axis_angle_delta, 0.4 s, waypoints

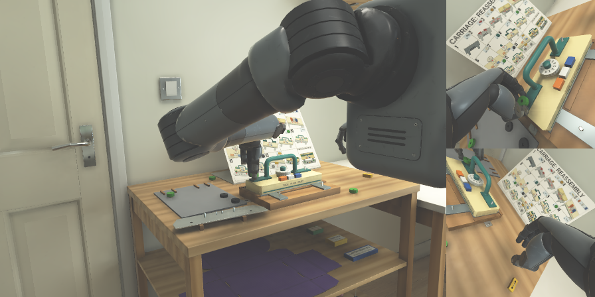R 597 -417 112, -1 -1 -100, 89 45 -1, 29, tips 17 24 124, 26 70 125, 6 70 125, -13 40 67. L 639 -32 80, 1 0 -100, -88 48 -1, 17, tips 15 -27 124, 25 -62 125, 6 -60 124, -14 -43 56. Base. Camera -252 546 356, 87 -46 -18, -47 -88 -4

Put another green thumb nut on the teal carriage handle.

right position: -10.2 10.4 -6.6; rotation: 0.00 -0.01 -1.00 22.5; gripper: 3.3; thumb: 0.0 -0.2 0.0; index: 0.1 0.2 0.0; middle: 0.0 0.2 0.0; ring: 0.0 0.0 -0.1
left position: 0.0 0.0 -0.2; rotation: 0.75 0.66 0.01 0.1; gripper: 0.3; thumb: 0.2 -1.2 -0.3; index: -0.1 0.8 -0.2; middle: 0.0 0.3 -0.1; ring: 0.0 0.0 0.0
base: 0.0 0.0 0.0
